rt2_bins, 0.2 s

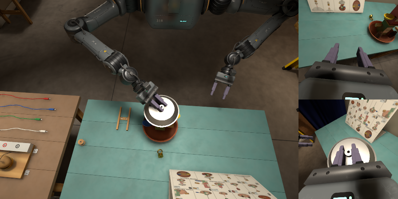R 609 -37 268, 43 74 -52, 87 -50 0, 22. L 453 275 137, 77 -28 -58, -34 -94 0, 56. Base. Camera 966 -51 995, -47 -6 -88, -7 100 -3

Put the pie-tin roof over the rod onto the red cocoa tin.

0 128 128 121 128 128 128 215 128 128 128 128 128 128 102 128 128 128
